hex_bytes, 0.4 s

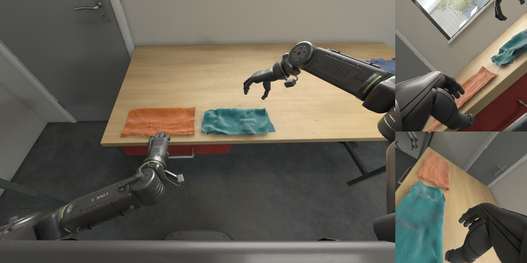R 225 445 497, 0 100 -1, -87 0 49, 56, tips 12 5 104, 17 73 106, 3 74 105, -11 74 102, -23 75 92. L -110 513 298, 1 86 51, 0 51 -86, 40, tips 13 -13 104, 17 -65 105, 3 -65 105, -10 -66 102, -23 -68 91. Base. Head 0 54. Camera 1359, 0 81 58, 100 0 0

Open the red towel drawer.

8498A28068047FF4DF4DE8008008008008008008008008008008008008008008008369BF9288227FD7F67F1800800800800800800800800800800800800800800800800800800800800
